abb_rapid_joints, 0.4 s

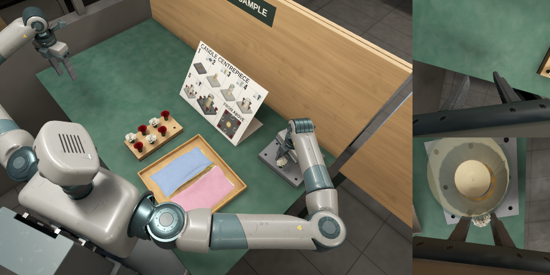R joints 88 73 -86 102 -90 93 -111, 537 -510 62, 0 0 -100, -65 -76 0, 46. L joints 109 72 -82 107 -76 112 -142, 487 472 239, 0 0 -100, 0 -100 0, 61. Torso joints 590. Base. Camera -76 -408 1078, 50 20 -84, 39 -92 1
T_ROB_R: MoveAbsJ [88.4,73.4,-85.8,101.9,-90.2,92.6,-111.4], vmax, fine, tool0;
T_ROB_R: g_MoveTo 45.6;
T_ROB_L: MoveAbsJ [108.6,72.0,-82.2,107.0,-76.4,112.3,-141.8], vmax, fine, tool0;
T_ROB_L: g_MoveTo 61.2;
Set_torso [590.4];
Set_base [0.0,0.0,0.0];

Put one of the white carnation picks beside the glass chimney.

T_ROB_R: MoveAbsJ [87.3,73.3,-86.1,101.3,-90.3,91.3,-112.4], vmax, fine, tool0;
T_ROB_R: g_MoveTo 43.0;
T_ROB_L: MoveAbsJ [108.5,71.7,-82.3,106.8,-76.4,112.4,-141.8], vmax, fine, tool0;
Set_base [0.1,0.0,0.0];
